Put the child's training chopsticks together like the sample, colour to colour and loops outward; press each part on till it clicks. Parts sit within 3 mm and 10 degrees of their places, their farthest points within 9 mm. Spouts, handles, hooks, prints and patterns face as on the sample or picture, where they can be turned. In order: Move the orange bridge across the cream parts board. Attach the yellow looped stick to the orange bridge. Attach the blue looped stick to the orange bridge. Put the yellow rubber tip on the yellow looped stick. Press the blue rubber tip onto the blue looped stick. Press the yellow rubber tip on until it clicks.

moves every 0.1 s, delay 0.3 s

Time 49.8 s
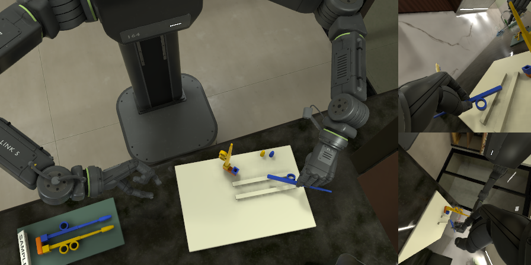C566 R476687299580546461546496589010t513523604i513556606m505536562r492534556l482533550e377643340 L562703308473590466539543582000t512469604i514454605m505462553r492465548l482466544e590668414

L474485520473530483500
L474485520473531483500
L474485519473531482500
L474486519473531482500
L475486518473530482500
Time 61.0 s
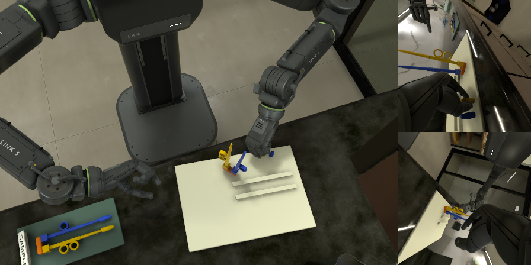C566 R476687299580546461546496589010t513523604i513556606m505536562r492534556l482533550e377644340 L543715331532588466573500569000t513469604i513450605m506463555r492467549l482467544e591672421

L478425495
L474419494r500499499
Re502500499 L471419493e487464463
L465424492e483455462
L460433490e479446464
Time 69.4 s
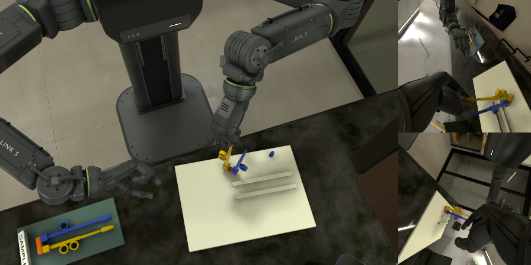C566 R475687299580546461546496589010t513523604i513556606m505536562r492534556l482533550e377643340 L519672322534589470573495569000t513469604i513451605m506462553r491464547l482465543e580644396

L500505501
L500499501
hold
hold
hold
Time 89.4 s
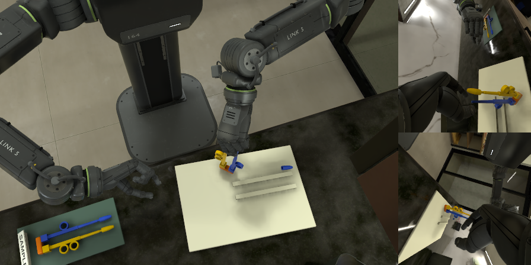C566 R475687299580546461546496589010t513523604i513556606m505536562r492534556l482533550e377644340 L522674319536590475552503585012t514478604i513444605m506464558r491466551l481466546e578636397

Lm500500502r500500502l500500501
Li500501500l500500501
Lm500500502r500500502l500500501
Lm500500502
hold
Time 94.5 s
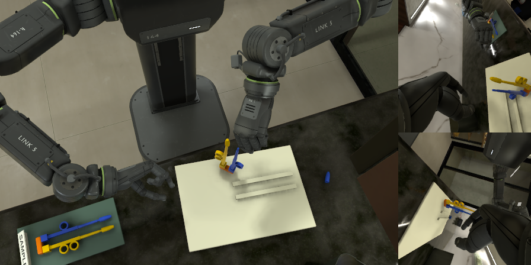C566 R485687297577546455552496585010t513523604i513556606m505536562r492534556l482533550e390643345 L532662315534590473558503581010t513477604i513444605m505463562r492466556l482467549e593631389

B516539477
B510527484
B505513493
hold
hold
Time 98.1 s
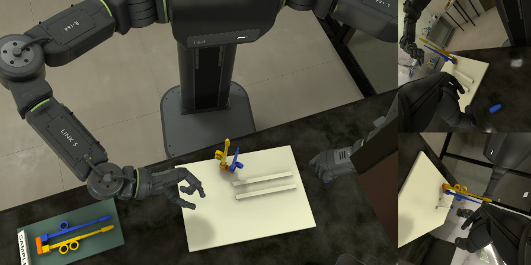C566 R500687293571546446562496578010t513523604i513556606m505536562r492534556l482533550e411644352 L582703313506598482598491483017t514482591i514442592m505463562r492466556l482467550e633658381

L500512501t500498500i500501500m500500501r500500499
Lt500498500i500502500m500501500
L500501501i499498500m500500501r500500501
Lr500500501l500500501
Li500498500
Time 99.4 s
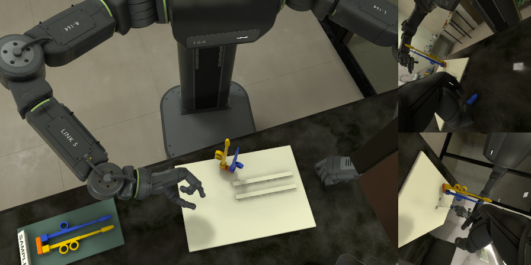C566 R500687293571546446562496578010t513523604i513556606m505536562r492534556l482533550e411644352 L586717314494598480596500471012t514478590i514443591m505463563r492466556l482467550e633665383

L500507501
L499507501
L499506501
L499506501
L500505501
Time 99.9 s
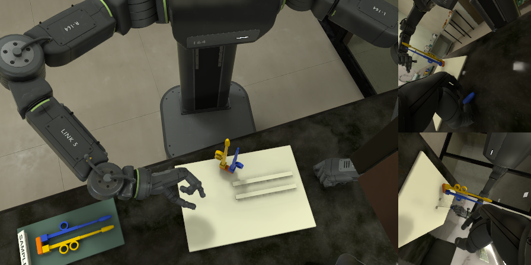C566 R500687293571546446562496578010t513523604i513556606m505536562r492534556l482533550e411644352 L587720314494598480596500471012t514478590i514443591m505463563r492466556l482467550e633667383

L500504501
L500504501
L500499501
Li500500501
Li500500502
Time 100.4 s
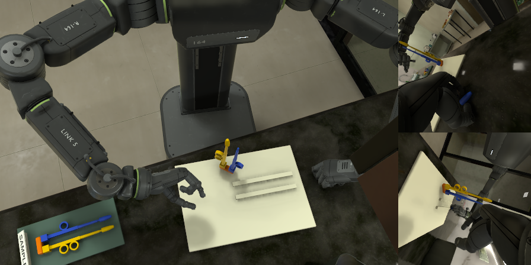C566 R500687293571546446562496578010t513523604i513556606m505536562r492534556l482533550e411644352 L586722314494598480596500470012t514478590i514443591m505463563r492466556l482467550e632668383

hold
hold
hold
Lt501496500i500504500
Lt501495500i501505500
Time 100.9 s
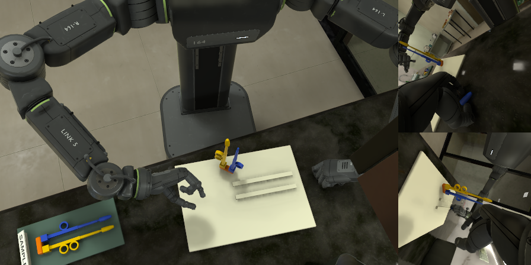C566 R500687293571546446562496578010t513523604i513556606m505536562r492534556l482533550e411644352 L586722314494598480596500471012t514478590i515443592m505463563r492466556l482467550e633668383

hold
L501500501i500505500
Li500505500
Lt500499500i500505500
Lt500498500i501505500
Lt500499500i500500501
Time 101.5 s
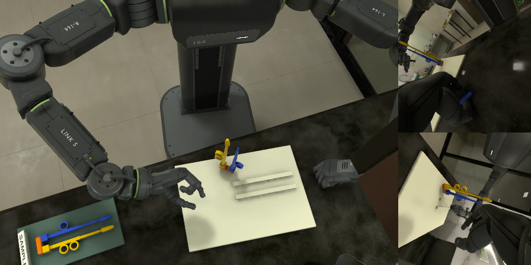C566 R500687293571546446562496578010t513523604i513556606m505536562r492534556l482533550e411644352 L586722314494598480596500471004t515473590i515449592m505463563r492466556l482467550e633668383

L500501501t500499499i500502499m500500499r500500499l500500499
L500502501t500497498i500503498m500500497r500500497l500500498
Ll501500498
L500502501t501496498i501504498m500500497l501500498
L500502501i501504499m500500497r500500498l501500498
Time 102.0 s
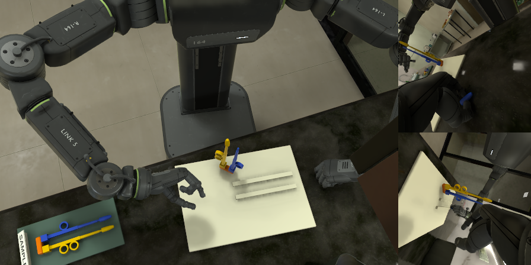C566 R500687293571546446562496578010t513523604i513556606m505536562r492534556l482533550e411644352 L586722314494598480596500471002t515473590i515452591m505463562r492466555l482467550e633668383

L500503501r500500498
Lm500500497r500500498l500500498
L501502501t500496499r500500498l500500498
hold
Lm500500498r500499498l500499499
hold
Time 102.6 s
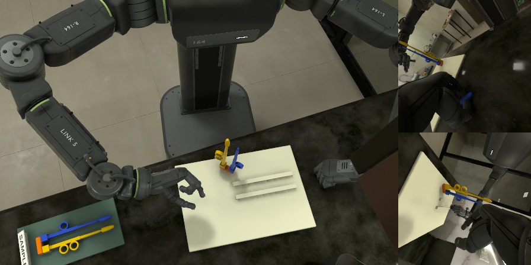C566 R500687293571546446562496578010t513523604i513556606m505536562r492534556l482533550e411644352 L586722314494598480596500471001t515472590i516453590m505463557r492467552l483467547e632668383

hold
L500491501
L499483501501499501500r500499499l500499499
L489472502505492505500
L478465502509483509500
L467461503514475513500
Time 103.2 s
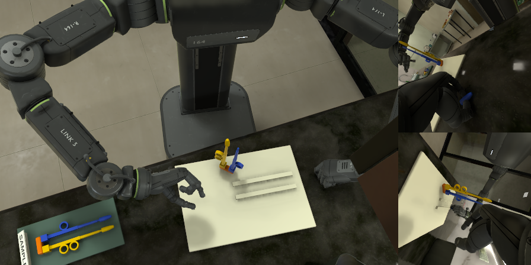C566 R500687293571546446562496578010t513523604i513556606m505536562r492534556l482533550e411644352 L586722314494598480596500471001t515472590i516453591m505463554r492466549l482466545e632668383

L461461503518469515500
L458461503520467517500e502491502
L458463504521466517500
L457463504523467518500
L457464504524468519500
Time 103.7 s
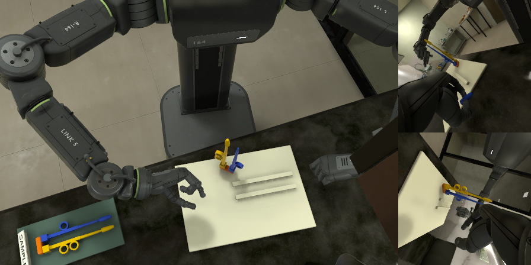C566 R500687293571546446562496578010t513523604i513556606m505536562r492534556l482533550e411644352 L578710315487599490599513493001t515472590i516453591m505463554r492465548l482465544e633665383

L457464504526470520500
L457465503527472521500
L458465503529475523500e497493494
L459467503530477524500
L461468504531480525500
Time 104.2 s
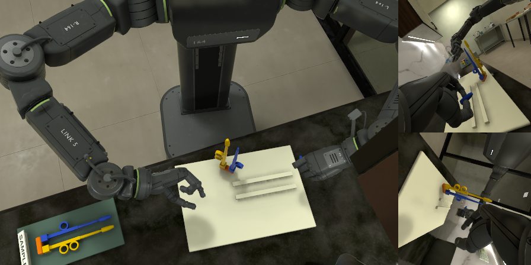C566 R500687293571546446562496578010t513523604i513556606m505536562r492534556l482533550e411644352 L561696316464593509586529541001t515472590i516453591m505463554r492465548l482465544e634662384

L462470504532482525500
L463471504532484526500e494515492
L463472504532486527500e493522491
L464474504531487527500e492526491
L465476505530487526500e491525491
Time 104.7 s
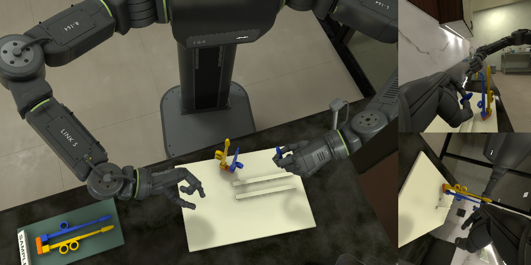C566 R500687293571546446562496578010t513523604i513556606m505536562r492534556l482533550e411644352 L546683317436573525561529573001t515472590i516453591m505463554r492465548l482465544e633660382

L467480505527489524500e492519492
L470486506523490520500e492515492
L475497506516493514500e492516493
L482508505509496508500e493517495
L489510504e495514497
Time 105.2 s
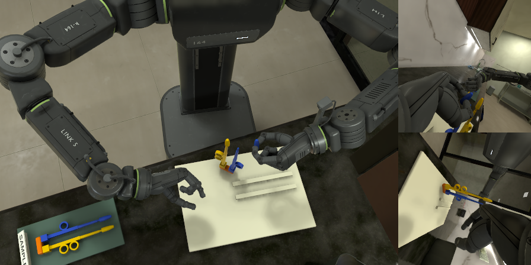C566 R500687293571546446562496578010t513523604i513556606m505536562r492534556l482533550e411644352 L531672319412533533538511592001t515472590i516453591m505463554r492465548l482465544e630667379

Lt502496498e497507498
L498503502
hold
hold
L500500501
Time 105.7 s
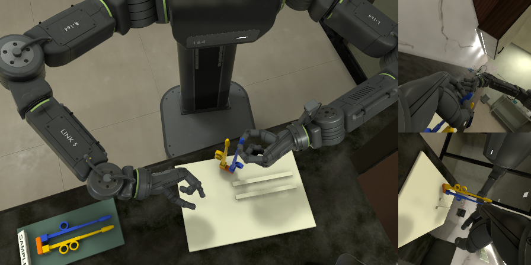C566 R500687293571546446562496578010t513523604i513556606m505536562r492534556l482533550e411644352 L522672320406513530530500595001t515472590i516453591m505463554r492465548l482465544e628672377

hold
hold
L500501501
L499503500499500500500
L499504499498500500500t500497499
L498506499497500500500
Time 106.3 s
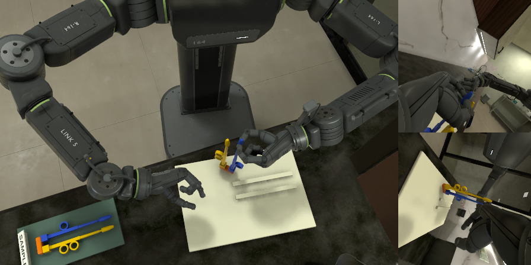C566 R500687293571546446562496578010t513523604i513556606m505536562r492534556l482533550e411644352 L522672320406513530531500595001t516472590i516453592m505463554r492465548l482465544e628672377

L498506499497500499500
L499506500
L499505501
L500506501
L500506501
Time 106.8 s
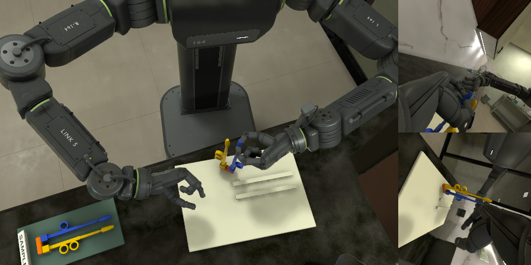C566 R500687293571546446562496578010t513523604i513556606m505536562r492534556l482533550e411644352 L521674319406514530531503595001t516472590i516453592m505463554r492465548l482465544e627674377

L500506501
L500505501
hold
hold
hold
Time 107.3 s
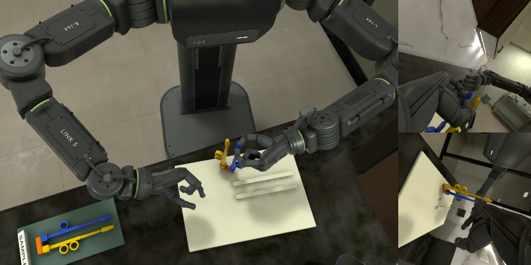C566 R500687293571546446562496578010t513523604i513556606m505536562r492534556l482533550e411644352 L521676319406515530531503595001t516472590i516453591m505463554r492465548l482465544e627676377

hold
L500500501499500496500t499496499i500505498m500499499r499499499
L500499502498500493500i500505497l500500499
L499499502497500490500t499495498i501506497
L499499502497500489500t499494498m500500499
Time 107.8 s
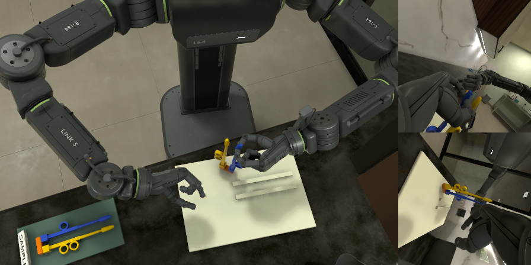C566 R500687293571546446562496578010t513523604i513556606m505536562r492534556l482533550e411644352 L521677319406515530530503595001t517472590i516453591m505463554r492465548l482465544e627676377

Lt499495499i501505498
L500500501t499497499i500503498
L500500501499500498500i500503499m500500502r500500501l501500501
Lr500501502l501500502
Li501504498
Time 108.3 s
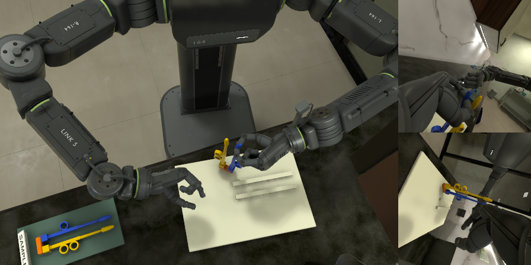C566 R500687293571546446562496578010t513523604i513556606m505536562r492534556l482533550e411644352 L521677319408526529531502595001t516472590i516454591m505462553r491464548l482465543e627668375

Lt499496499
Lt499495498i501505497r500500499l500500499
L500499501500500499500i501506497m500500499r500499498
L500498501499500498500
L500498501496500494500t500494498m500500498l500500499
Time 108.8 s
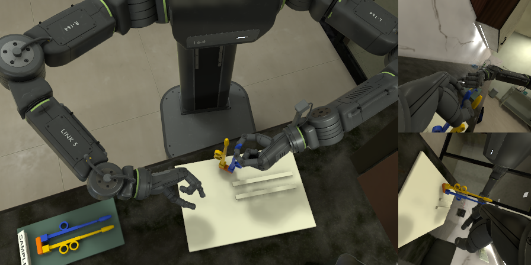C566 R500687293571546446562496578010t513523604i513556606m505536562r492534556l482533550e411644352 L521677319408528529531502595002t516472590i516453591m505462555r491465550l482465545e627667375

L499498502493500490500t500495499i501505498
Re501500499 L499498502491500488500t499497499i500503498m500501500e498465496
L499498502491500488500t499498499m500500502r500501501l501500501
L500498501494500491500i500503498m500500503r500501502l501500502
Lm500500503l501501502
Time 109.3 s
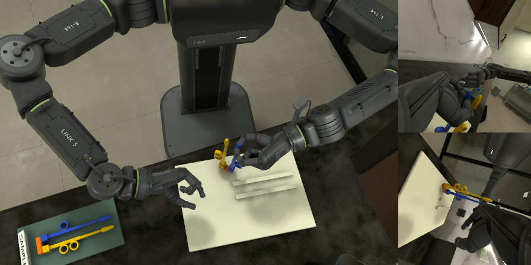C566 R500687293571546446562496578010t513523604i513556606m505536562r492534556l482533550e411644352 L521677319411535528531504595001t516472591i516453592m505462553r491464548l482465543e627663375

Lr500500502
hold
hold
hold
Rt504501500i500502500m500500501
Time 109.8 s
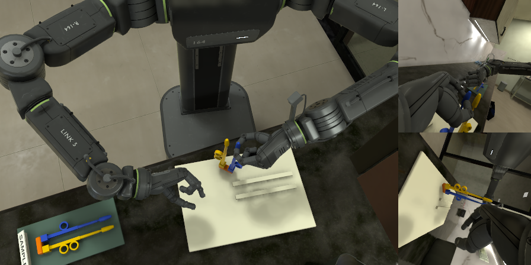C566 R500687293571546446562496578010t513523604i513556606m505536562r492534556l482533550e411644352 L521677319414545525532507595002t515472590i516453591m505463556r491465550l482466545e627653374

Rt523511498i500515500m499501512r500499503l500500501
Rt539527488i502543493m497525538r498507529l500500514
Rt539542474i505556481m496569537r495543545l494519535
Rt519549464i508545479m498585513r493580527l484555531
Rt497542466i508526482m501567490r492581499l485565511
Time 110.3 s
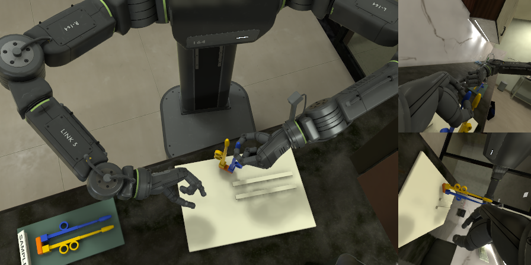C566 R500687293571546446562496578009t526528604i513564606m505536570r492533558l482533550e411644352 L521677319414545525532507595002t515472590i516453591m505463556r492465551l482466545e627653374

Rt489526480i505511490r499551481l488552488
Rt495509492i501501499m501508494l496522486
Rt497496504i495481515m500483510r502497502l499507494
Rt495482510i492454524m499443512r502460518l501488508
Rt486471511i493432519m501418486r505424502l509451510
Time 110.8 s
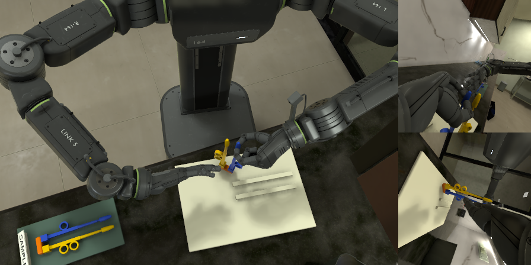C566 R500687293571546446562496578023t550585563i522619583m504624591r484619585l466598577e411644352 L521677319414545525532507595002t515472590i516453591m505463556r492465551l482466545e627653374

Rt476463503i497443508m502433463r506423470l515434486
Rt476469496i501464499m502467460r505452458l513448467
Rt482478494i501487498
Ri500497499
Rt497497498i500497499r500500495l501500495
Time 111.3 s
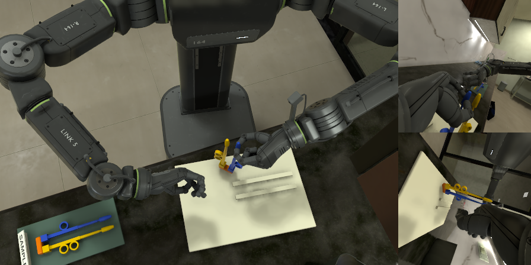C566 R500687293571546446562496578000t532554573i513551607m505539576r491538578l475541576e411644352 L521677319414545525532507595002t515472590i516453591m505463556r492465551l482466545e627653374

R501497505502503498500t499499499i500497499r500501496
R502492512505507495500t499499499i500498500
R504486522511513490500t499499499 L500500502
R507479531516519485500t499499500i500499500 L500500502
R509474538521525482500
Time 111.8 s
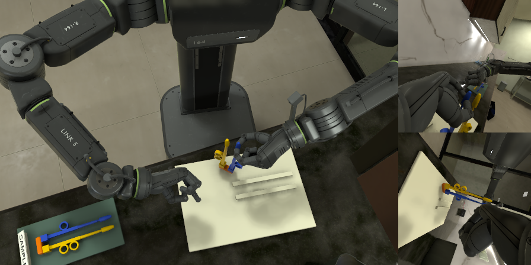C566 R500687293571546446562495578000t519538568i514542605m505536563r492533557l481532550e411644352 L521677319414545525532507595002t515472590i516453591m505463556r491465551l482466545e627653374

R512470542525528481500
R514469543529529481500
R516468542532529483500
R518469538535528487500
R520470533537525492500
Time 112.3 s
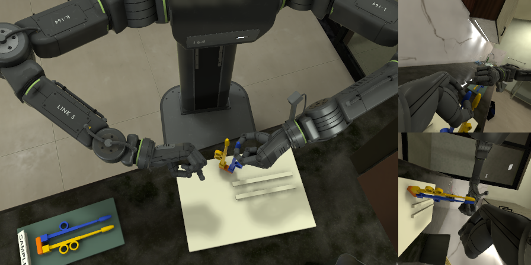C566 R503678305563546437578465552000t518537568i515540604m505536563r492534556l482532550e401647361 L521677319414545525532507595002t515472590i516453591m505463556r492465551l482466545e627653374

R523472525540520497500e513472488
R526476516542514503500e525448482
R528480508543509508500e536430482
R528484501542505510500e543428483
R526486498539503510500
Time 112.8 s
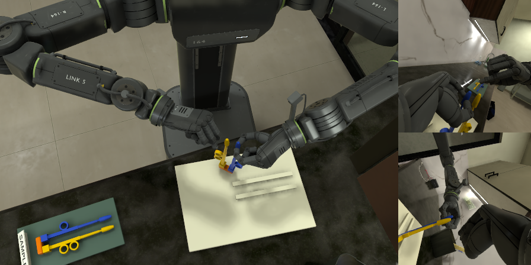C566 R509668317550565443581441505000t518537568i515539604m505536563r492534556l482532550e398647366 L521677319414545525532507595002t515472590i516453591m505463556r492465551l482466545e627653374

R524489498534502509500 Lt500496499
R519497500527501506500 Lt500497499i500503499
R512508502517500504500
R506512502509500501500
R502510502 Lt500496499
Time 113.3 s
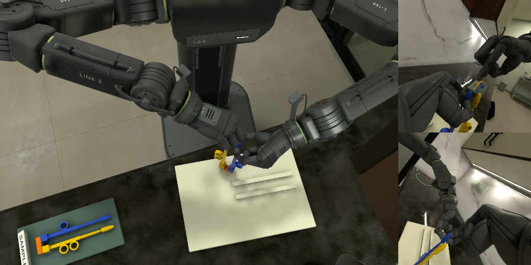C566 R520663319536592485586461468000t518537568i515539604m505536563r492534556l482532550e413625358 L522677319414545525532507595001t515472590i516453591m505463556r492465551l482466545e627653374

Li501504498m500500499r500500499
R500502501 Lt500495498i501505498l500499499
Lt500496498i501504498m500500498r500500498
Lt499498499i500503499m500500499r500500499
Lm500500501l500500501
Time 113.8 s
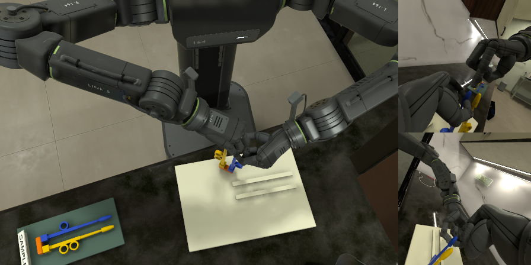C566 R522666320534594496587467464000t518537568i515539604m505536563r492534556l482532550e417625354 L521677319414545525532507595001t515472591i516453592m505463556r492465550l482466545e627653374

Lr500500501
Lt500497499i501503498
Lt500496499i501504498
Lm500500499r500500499l501500499
R500501501 Lt500497499i500503499m500500499r500500499l501500500
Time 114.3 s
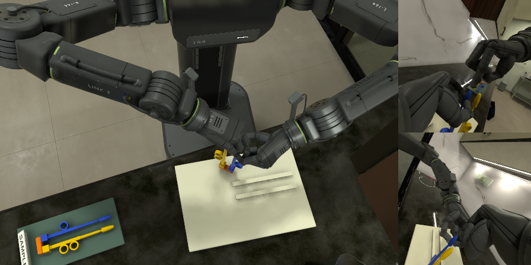C566 R522666319534594496587467463000t518537568i515539604m505536563r492534556l482532550e417625354 L521677319414545525532507595001t515472590i515453592m506463556r492465549l482466545e627653374

R500504501 Lm500500501r500500501
R500506502 Lm500500501r500500501
R500507502 Li501504498
R500506501 Lt500496498r500500499
R500504501 Lt500495498i501505497m500500499l500500499
